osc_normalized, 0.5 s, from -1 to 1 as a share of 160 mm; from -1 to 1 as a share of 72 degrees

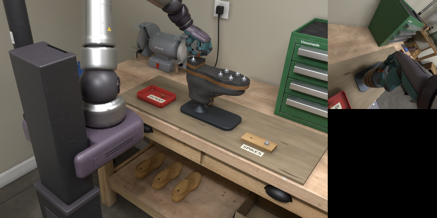R 560 1 245, -1 0 -100, 57 -82 0, 4, tips 18 33 106, 18 58 108, 7 45 63, -10 42 57, -22 41 51. Base. Camera -453 -669 727, 66 55 -51, 65 -76 1

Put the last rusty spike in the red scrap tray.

[-0.002, 0.001, 0.111, 0.000, 0.000, 0.000, 1.00, 0.000, 0.000, 0.000, 0.000, 0.000, 0.000, 0.000, 0.000, 0.000, 0.000, 0.000, 0.000, 0.000, 0.000, 0.000, 0.000, 0.000, 0.000]
